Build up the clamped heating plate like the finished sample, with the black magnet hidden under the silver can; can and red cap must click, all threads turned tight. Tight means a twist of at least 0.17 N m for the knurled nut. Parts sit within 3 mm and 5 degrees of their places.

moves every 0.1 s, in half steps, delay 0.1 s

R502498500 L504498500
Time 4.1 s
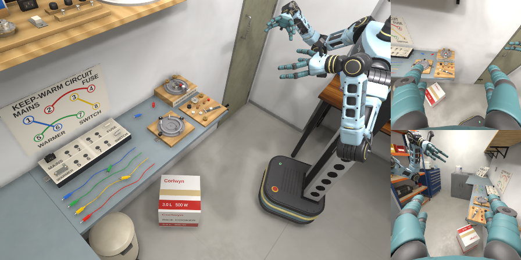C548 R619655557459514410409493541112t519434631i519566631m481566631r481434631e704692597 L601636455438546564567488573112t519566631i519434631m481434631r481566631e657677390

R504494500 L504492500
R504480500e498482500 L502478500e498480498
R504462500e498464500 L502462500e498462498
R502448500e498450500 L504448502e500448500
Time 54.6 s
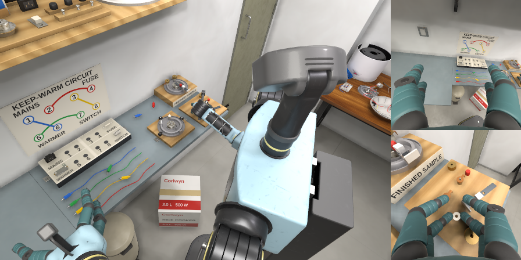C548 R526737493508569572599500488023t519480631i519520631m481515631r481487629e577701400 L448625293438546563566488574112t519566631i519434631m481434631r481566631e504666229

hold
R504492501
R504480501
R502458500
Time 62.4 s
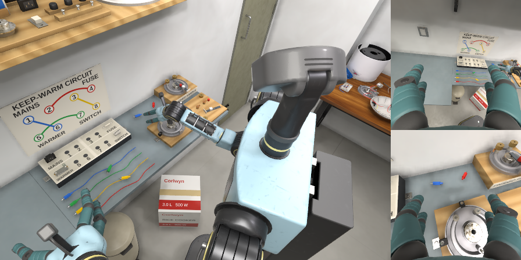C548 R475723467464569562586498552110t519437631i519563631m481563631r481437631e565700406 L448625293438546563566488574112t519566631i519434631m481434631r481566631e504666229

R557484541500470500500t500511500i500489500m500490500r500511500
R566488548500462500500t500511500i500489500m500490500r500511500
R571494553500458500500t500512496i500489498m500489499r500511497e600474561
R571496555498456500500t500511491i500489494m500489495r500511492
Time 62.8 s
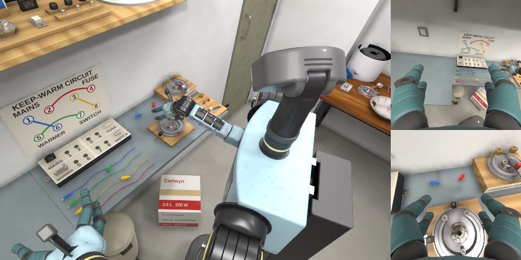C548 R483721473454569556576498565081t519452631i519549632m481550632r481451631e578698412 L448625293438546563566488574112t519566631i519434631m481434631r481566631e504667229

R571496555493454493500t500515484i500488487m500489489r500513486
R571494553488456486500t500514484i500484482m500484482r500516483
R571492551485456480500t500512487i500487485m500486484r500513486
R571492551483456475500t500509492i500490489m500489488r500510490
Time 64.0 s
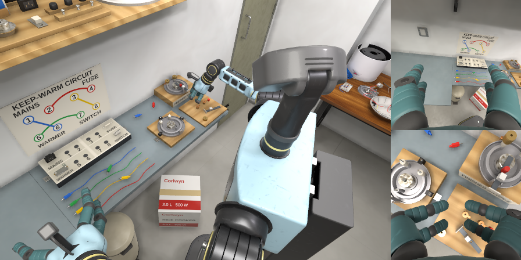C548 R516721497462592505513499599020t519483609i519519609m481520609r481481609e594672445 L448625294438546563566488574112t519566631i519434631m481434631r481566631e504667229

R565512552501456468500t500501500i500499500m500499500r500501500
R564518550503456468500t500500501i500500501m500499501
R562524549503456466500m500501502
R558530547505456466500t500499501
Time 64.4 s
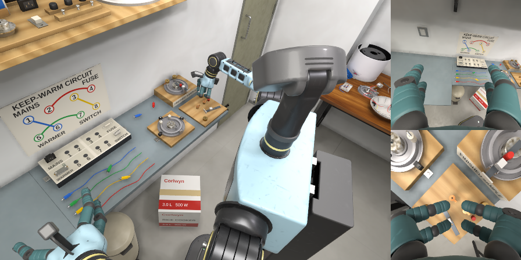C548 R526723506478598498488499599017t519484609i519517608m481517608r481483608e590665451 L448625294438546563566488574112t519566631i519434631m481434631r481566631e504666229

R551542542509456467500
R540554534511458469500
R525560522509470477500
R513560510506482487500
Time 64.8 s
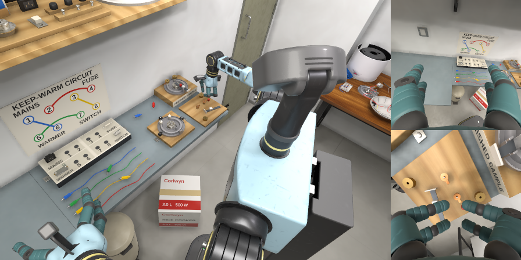C548 R534731512496600498464500593018t519483609i519517609m481517609r481483609e583664454 L448625294438546563566488574112t519566631i519434631m481434631r481566631e504666229

R506542503
R502524498
hold
hold
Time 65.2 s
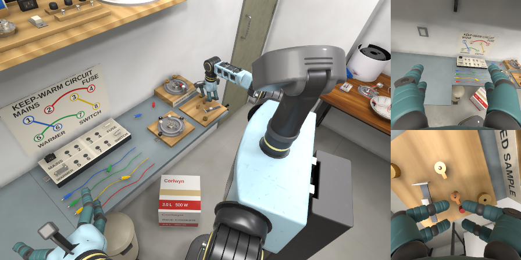C548 R535737513500600500459500591018t519483609i519517609m481517609r481483609e580666453 L448625294438546563566488574112t519566631i519434631m481434631r481566631e504666229

hold
hold
hold
R500510498500498500500
R500520498500496500500
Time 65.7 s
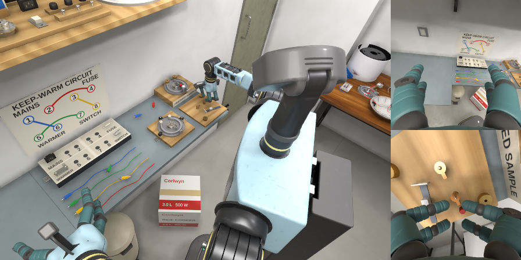C548 R535738513500600500459500591018t519483609i519517609m481517609r481483609e580666453 L448625294438546563566488574112t519566631i519434631m481434631r481566631e504666229

R500526498
R500524498
R500516498500498502500
hold
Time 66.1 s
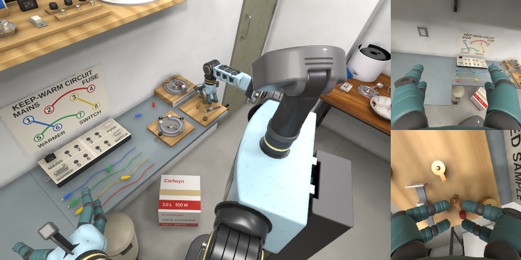C548 R535742513500600500458500591018t519483609i519517609m481517609r481483609e578667453 L448625294438546563566488574112t519566631i519434631m481434631r481566631e504666229

hold
R501498496500500500500
hold
R502498498
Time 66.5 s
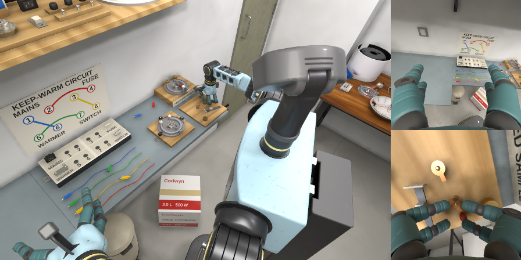C548 R535742513500600500457500590018t519483609i519517609m481517609r481483609e578667453 L448625294438546563566488574112t519566631i519434631m481434631r481566631e504666229

Rt500505500i500495500m500495500r500504501
hold
Rt500505500m500495500r500505500
Rt500505500i500495500m500495500r500505500
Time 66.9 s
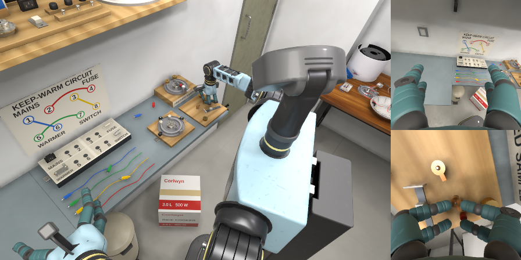C548 R535742513500600500457500591009t519488609i519513609m481513609r481486609e578667453 L448625294438546563566488574112t519566631i519434631m481434631r481566631e504666229

Rt500505500i500495500m500495500r500505500
Rt500499500m500495500r500505500
Rt500499499i500500499m500495500r500505500
Ri500500499m500495500r500505500
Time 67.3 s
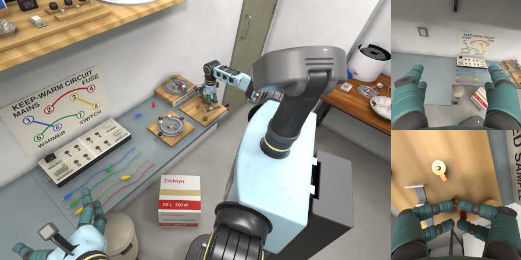C548 R535742513500600500457500591006t519488610i519511610m481508609r481492609e578667453 L448625294438546563566488574112t519566631i519434631m481434631r481566631e504666229

Rt500503499i500498499m500500499r500501499
Rt500504498i500495497m500498497r500502497
hold
hold
hold
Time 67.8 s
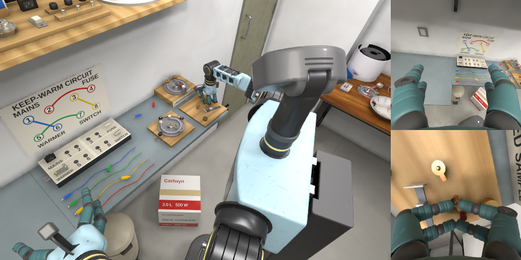C548 R535742513500600500457500591006t519489609i519511609m481506607r481493608e578667453 L448625294438546563566488574112t519566631i519434631m481434631r481566631e504666229

R500492498
R500480498
R500452498
R497424493
R477398478500498500500
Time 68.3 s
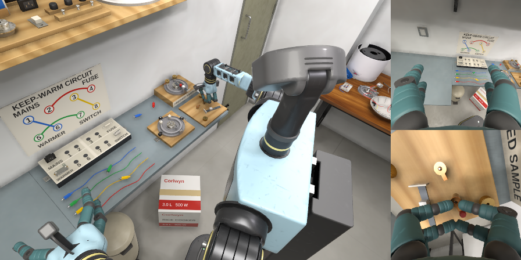C548 R535736513500600500458500591006t519489609i519511609m481506607r481493608e581665454 L448625294438546563566488574112t519566631i519434631m481434631r481566631e504666229

R449386458500496500500
R417398433500494500500e500476512
R392422411498492500500
R375454399498492500500
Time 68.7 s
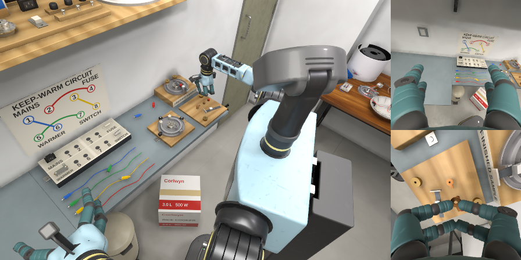C548 R524721505500600501455500589006t519489609i519511609m481506607r481493607e582661455 L448625294438546563566488574112t519566631i519434631m481434631r481566631e504666229

R366480392498492502500
R366504392500492502500
R372524396500492502500
R388542411
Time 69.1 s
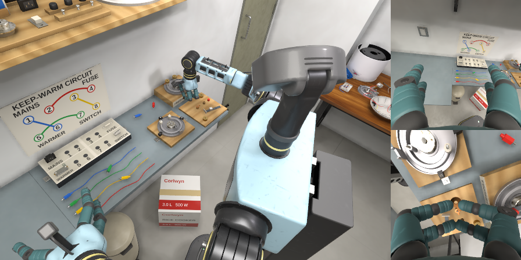C548 R503720488500600500451500587006t519489609i519511609m481506607r481493607e571667453 L448625294438546563566488574112t519566631i519434631m481434631r481566631e504666229

R410556426500494502500
R440562451
R466560469
R486542486
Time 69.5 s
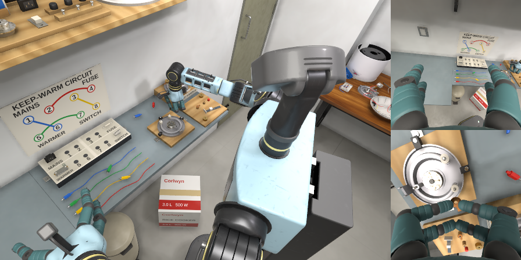C548 R491729479500600500449500586006t519489609i519511609m481506607r481493607e561673449 L448625293438546563566488574112t519566631i519434631m481434631r481566631e504667229

hold
hold
hold
hold
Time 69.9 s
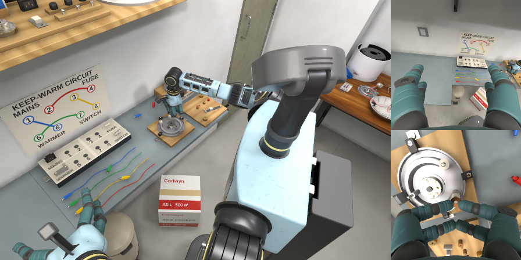C548 R490732478499600500449500586006t519489609i519511609m481506607r481493607e561674448 L448625294438546563566488574112t519566631i519434631m481434631r481566631e504667229

hold
R502502498
R502506498502500500500
R502508498
R502508498502502500500
R502508498
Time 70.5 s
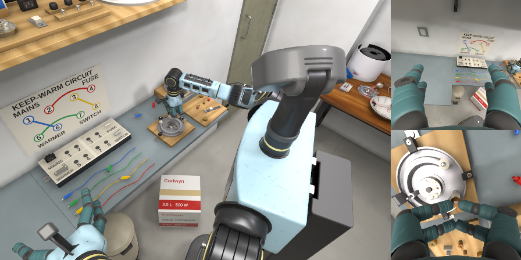C548 R490733478500600501449499586006t519489609i519511609m481506607r481493607e561674448 L448625294438546563566488574112t519566631i519434631m481434631r481566631e504667229

R502508500
R502508500
R502510500
R502510498
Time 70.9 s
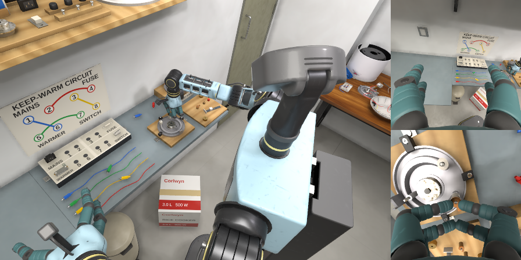C548 R490735478499600501450499586006t519489609i519511609m481506607r481493607e561675447 L448625294438546563566488574112t519566631i519434631m481434631r481566631e504667229

R502512498
hold
hold
R502502500
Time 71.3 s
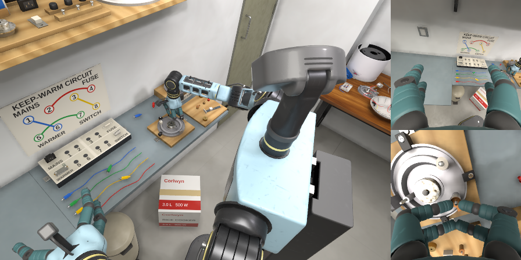C548 R490737478500600501450499586006t519489609i519511609m481506607r481493607e560675447 L448625294438546563566488574112t519566631i519434631m481434631r481566631e504667229

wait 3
Rt500503498i500496497m500499499
Rt500501500i500499500m500499500r500501500
Rt500499500i500501500m500501500r500499500
Rt500496500i500504500m500503500r500496500
Rt500494500i500506500m500506500r500494500
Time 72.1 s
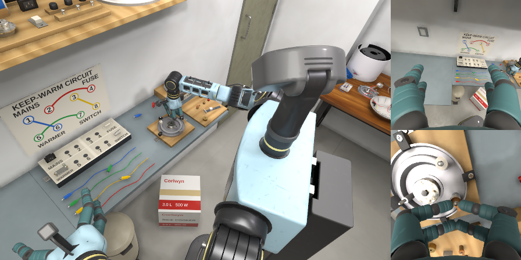C548 R490737478499600501450499586007t519489609i519512609m481507608r481493608e560675447 L448625294438546563566488574112t519566631i519434631m481434631r481566631e504667229

Ri500505500m500508501r500492501
Rm500507501
Ri500501500m500505501
hold
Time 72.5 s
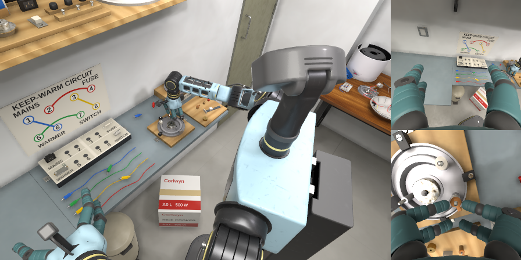C548 R490737478499600501450499586018t519483609i519517609m481514608r481485609e560675447 L448625294438546563566488574112t519566631i519434631m481434631r481566631e504667229

hold
R502490498m500501501r500498501
R502480498m500501500r500499500
R502454500r500499500
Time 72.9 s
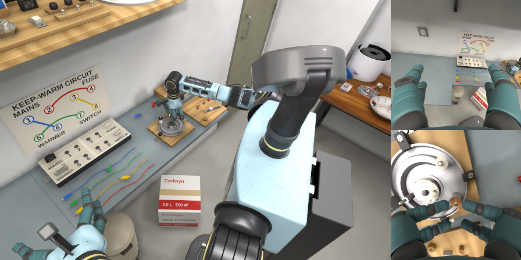C548 R490736478499600501450499586018t519483609i519517609m481516609r481484609e561675447 L448625294438546563566488574112t519566631i519434631m481434631r481566631e504667229

R506432501500506500500m500501500
R518424503500534500500
R531428507500566500500
R547448513498592500500
